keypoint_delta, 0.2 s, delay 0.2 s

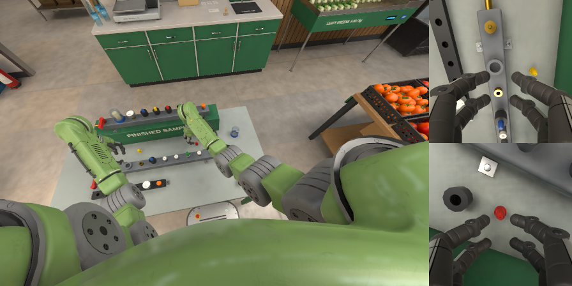R -122 768 438, 0 100 0, -81 0 -58, 26, tips 18 -21 146, 18 21 147, -18 21 146, -18 -21 146. L -477 661 274, 0 100 1, -6 -1 100, 28, tips 18 22 147, 18 -22 146, -18 -22 146, -18 21 146. Base. Head -10 62. Camera 1632, 0 88 47, 100 0 0

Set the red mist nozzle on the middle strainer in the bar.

R500521500492499496505499505t500507500i500495500m500496500r500506500 L500500500t500500500i500499500m500499500r500500500 B500500500 E500500
